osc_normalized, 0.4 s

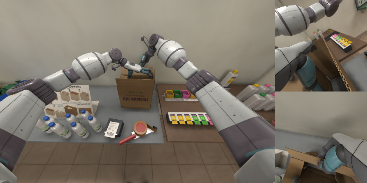R 830 -10 1096, -60 50 -63, 72 -1 -69, 0, tips 22 43 152, 32 61 154, 9 62 153. L 708 -7 1068, -1 -23 -97, 3 97 -23, 119, tips 21 44 130, 30 -160 130, 6 -160 131. Base. Head 0 46. Camera 133 0 1532, 70 0 -72, 0 -100 0

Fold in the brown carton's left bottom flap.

[0.000, 0.000, 0.000, 0.000, 0.000, 0.000, 1.00, 0.000, 0.000, 0.000, 0.000, 0.000, 0.000, 0.000, 0.000, 0.000, 0.003, 0.081, -0.180, 0.000, 0.000, 0.000, -1.00, 0.007, 0.001, 0.000, 0.000, 0.000, 0.000, 0.000, 0.000, 0.000, 0.000, 0.000, 0.000, 0.000, 0.000]
